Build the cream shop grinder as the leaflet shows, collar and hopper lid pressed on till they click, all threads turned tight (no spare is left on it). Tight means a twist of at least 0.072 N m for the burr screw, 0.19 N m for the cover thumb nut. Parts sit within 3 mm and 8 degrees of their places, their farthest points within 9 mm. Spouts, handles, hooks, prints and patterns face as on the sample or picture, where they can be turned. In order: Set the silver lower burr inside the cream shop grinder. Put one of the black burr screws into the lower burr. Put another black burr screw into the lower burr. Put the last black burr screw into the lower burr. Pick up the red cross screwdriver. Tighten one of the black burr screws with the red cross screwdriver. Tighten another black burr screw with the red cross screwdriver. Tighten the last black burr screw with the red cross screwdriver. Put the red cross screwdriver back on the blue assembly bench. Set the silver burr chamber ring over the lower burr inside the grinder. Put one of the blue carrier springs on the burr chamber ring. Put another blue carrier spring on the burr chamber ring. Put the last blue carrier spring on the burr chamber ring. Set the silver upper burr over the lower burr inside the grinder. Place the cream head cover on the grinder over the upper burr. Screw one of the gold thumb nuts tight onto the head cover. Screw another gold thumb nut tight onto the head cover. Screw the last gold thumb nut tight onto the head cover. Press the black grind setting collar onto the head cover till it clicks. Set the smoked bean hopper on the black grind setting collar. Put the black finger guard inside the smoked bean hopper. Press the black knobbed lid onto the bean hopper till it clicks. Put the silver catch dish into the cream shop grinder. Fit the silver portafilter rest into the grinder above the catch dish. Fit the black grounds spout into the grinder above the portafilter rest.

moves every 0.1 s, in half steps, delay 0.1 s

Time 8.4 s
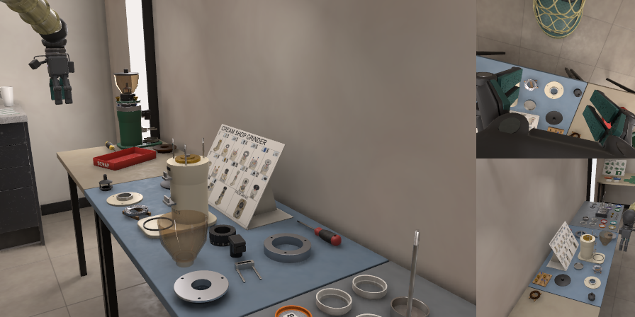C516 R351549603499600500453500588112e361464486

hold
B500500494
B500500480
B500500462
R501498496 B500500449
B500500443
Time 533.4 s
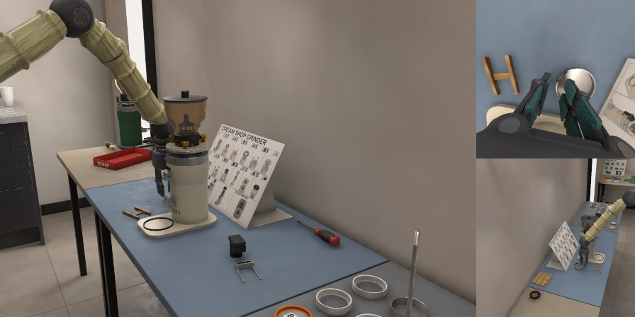C516 R431633619498600499589502546026e385485555

R503498500501500499500
hold
hold
hold
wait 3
R501506499
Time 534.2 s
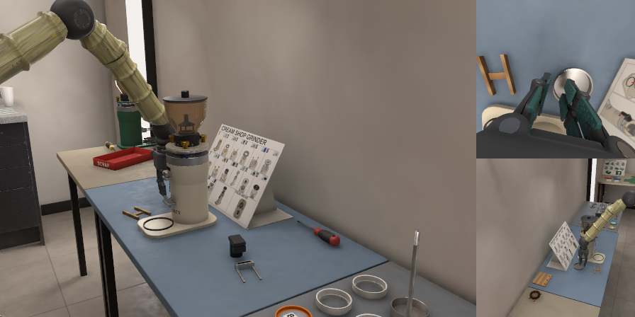C516 R432634619499600500589501546026e385485555

R501514499
R500526500
R501532501
R500532500
R500526500
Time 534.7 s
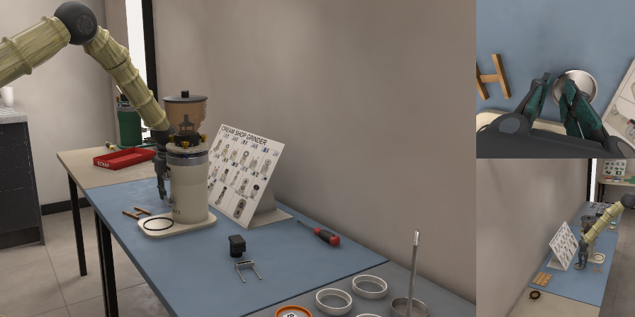C516 R432640619499600499589501546026e386489557

R500518500
R500512500
hold
hold
R499498499501500499473
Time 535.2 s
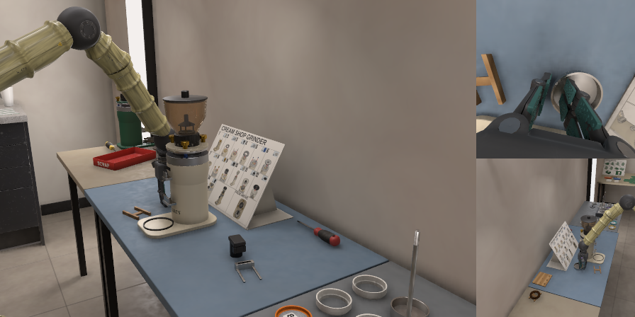C516 R432643619499600500589501546026e387492559

hold
hold
hold
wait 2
R500496500
R500492500
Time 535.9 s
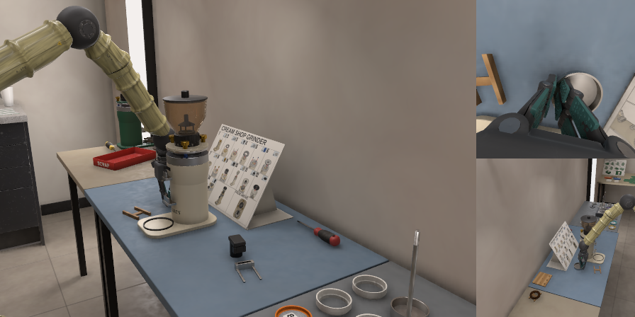C516 R432643619500600500589500546010e387492558

R500482500
R500472500
R500464500
R500464500e498478485
R500470500
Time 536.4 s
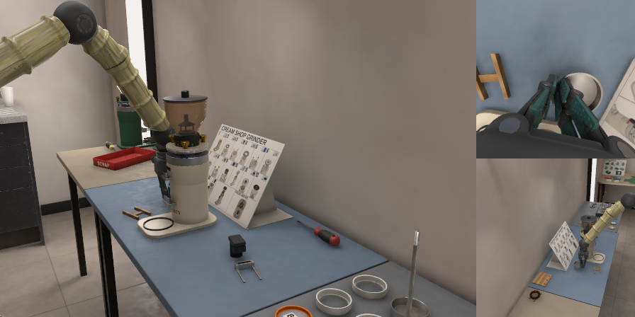C516 R432638619500600500589500546010e386488557

R500482500
hold
R499496501
hold
hold
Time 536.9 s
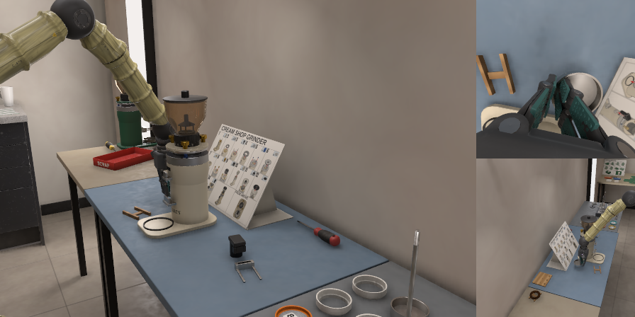C516 R432633619500600500589500546010e385485555

R492498488500498500500
R485496472
R469494453
R455492437
R441492428500498500500
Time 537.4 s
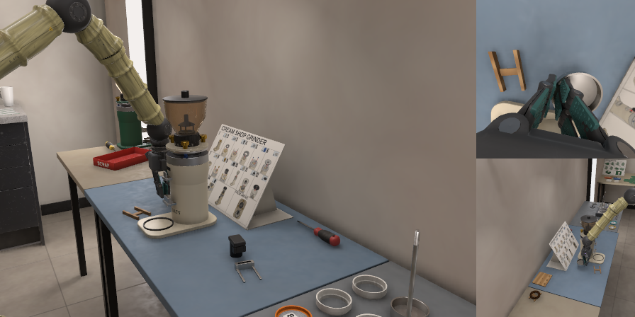C516 R427633611500600500588500547010e384481553

R434492427e480452471
R433494428
R437494427499498501500
R445496421
R455498416
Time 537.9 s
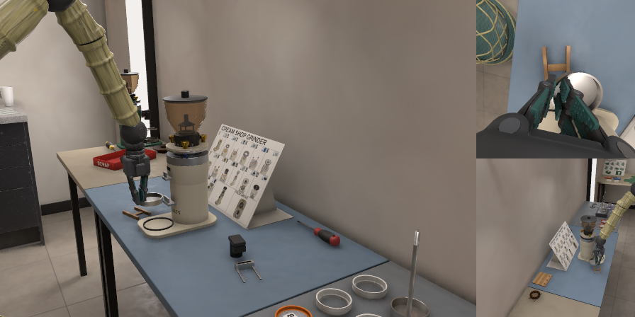C516 R410631591500600500587500549010e377468546

R474500409499498501500
R494500408
R511502413500498500500e530488443
R525504422e534496445
R524504441e526500462
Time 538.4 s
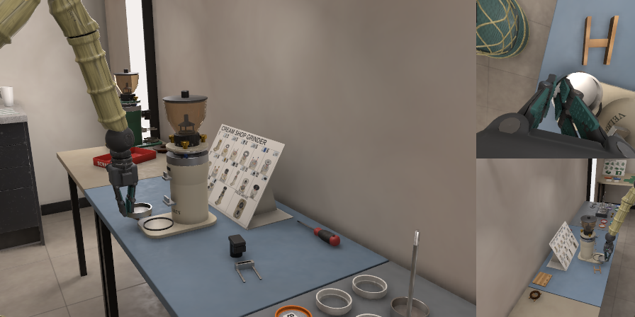C516 R407631566500600501587500550010e379461534

R518502465e515502481
R508500485e505502494
R503500497500500500500e500502500
hold
hold
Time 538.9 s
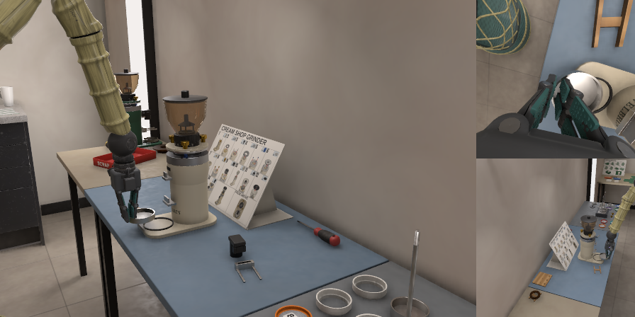C516 R411632559499600501587500550010e384461528

hold
hold
R499500501
hold
hold
R499498501
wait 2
R507502501
R517504505
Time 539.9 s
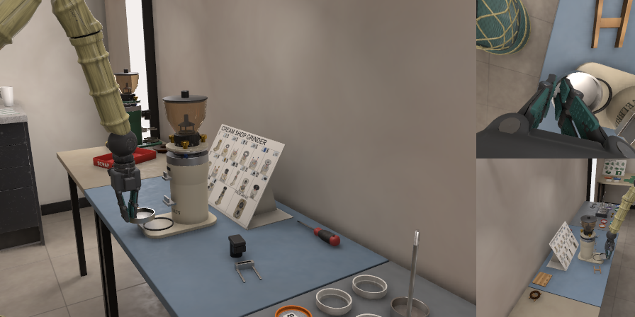C516 R410632560499600501587500550010e384461528

R532508510
R542512514
R543514515
R537514512
R526512507
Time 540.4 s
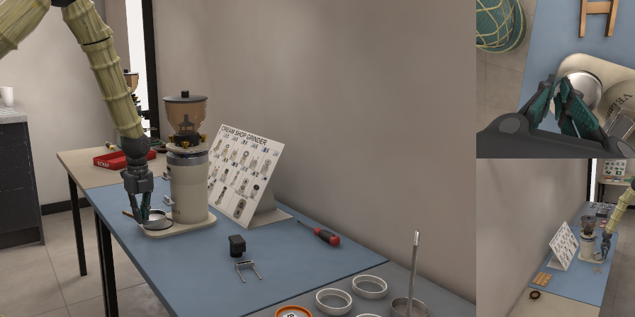C516 R420635563499600501587501550010e389466528

R514508505
R504506501
R500504500
R500506500
R500508500
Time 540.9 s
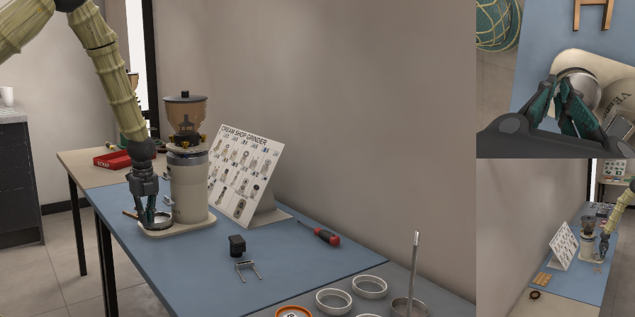C516 R423637564499600501587500550010e391469528

R500508500
R500506500
hold
hold
R499502501500500500512
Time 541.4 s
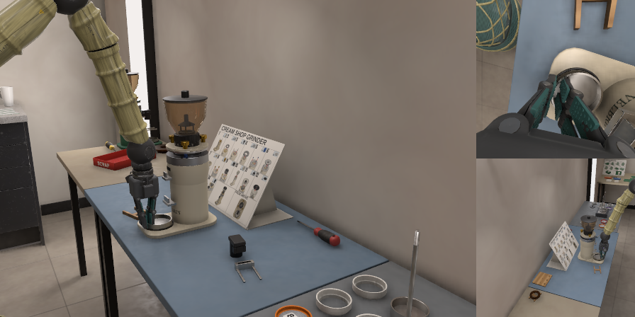C516 R423639564500600501587500550010e392470530

hold
hold
hold
R500498500
hold
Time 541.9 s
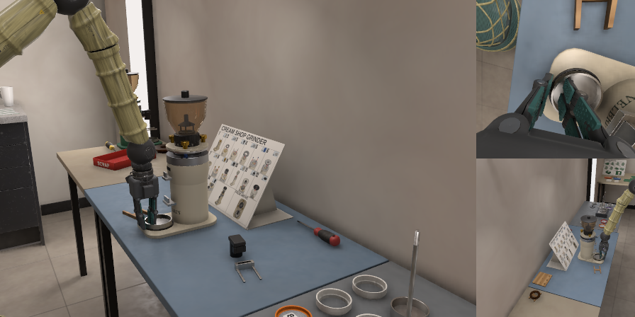C516 R423639564500600501587500550022e392470530

hold
R500500500
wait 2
R500494500
R499484499
R496470496500498500500
R495460490500494500500e491472465
R504462471500480500500e503474443
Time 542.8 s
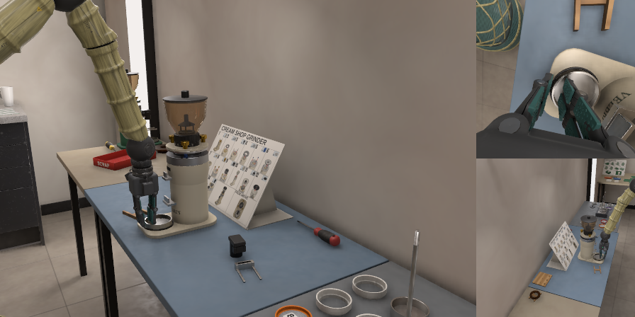C516 R423636563500600501586500551022e390467528

R519468452500462500504e513478426
R536482433501444501500e532494405
R550492421500432500508e547508386
R558500418500426500500e554520376
R561504421500424500505e548528376
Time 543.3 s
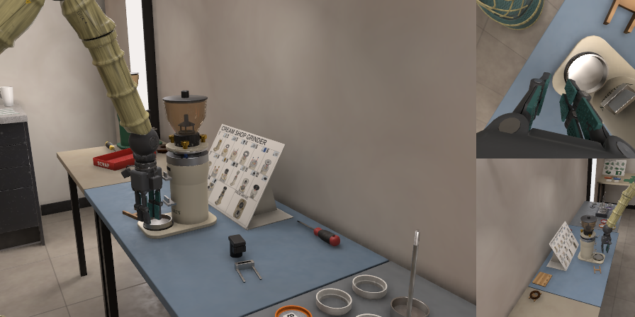C516 R428629551499600501564500577029e396464505

R564504426501424499500e544536375
R566504427500424497504e538542372
R567504429500424497500
R569506430499424499504
R573506434500424497500
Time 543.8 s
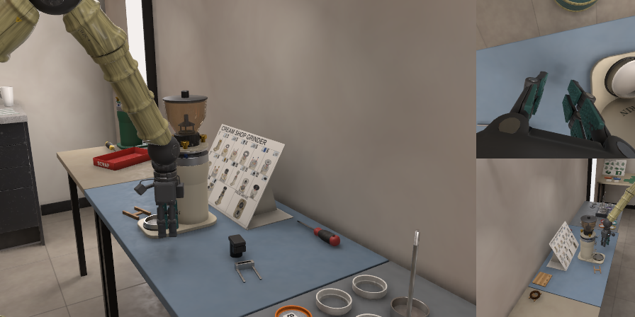C516 R448630528499600502489498599040e408475469

R574506440501424499504e519566393
R577504443501424499500e517570402
R581506441500422497505e513568417
R581506447500424497500e511566434
R583504451500424497500e512566448
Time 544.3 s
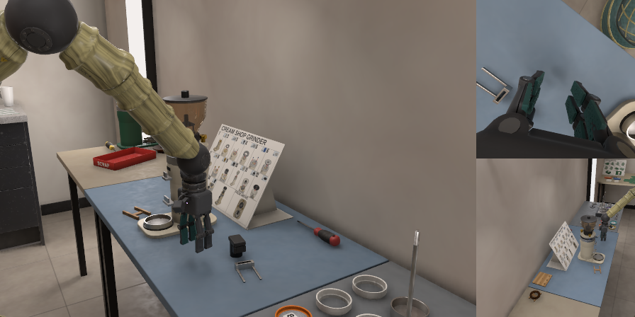C516 R469632511498600502424497565054e413493440

R584504452500424497500
R587506455501424499507
R586508459503426497500
R580508465501432496503
R560506476500448497500e513540501
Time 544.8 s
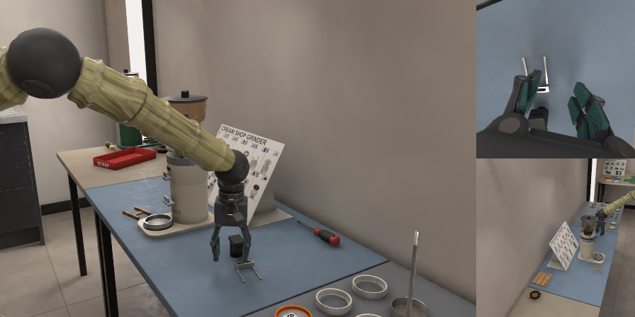C516 R493634497497600503400497499061e417511430

R539504487500466497500e507528498
R518500495500484497500
hold
hold
hold
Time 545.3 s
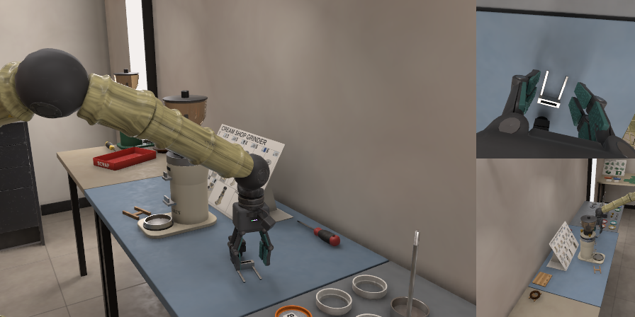C516 R503635493498600503404499471064e419517431

hold
hold
R499500501e501488511
Re503470530
Re502456542
